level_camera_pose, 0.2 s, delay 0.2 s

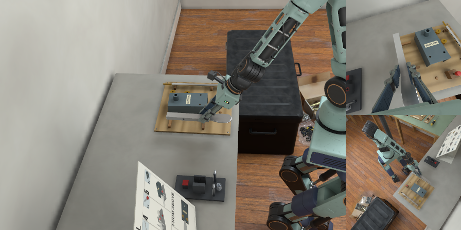R 29 1027 1016, -55 83 14, 18 -5 98, 23. Base. Camera 1957, -6 71 71, 100 9 0
R507757504445583514518495598023 B500500500

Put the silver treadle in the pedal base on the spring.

R512750481447582520522490597000
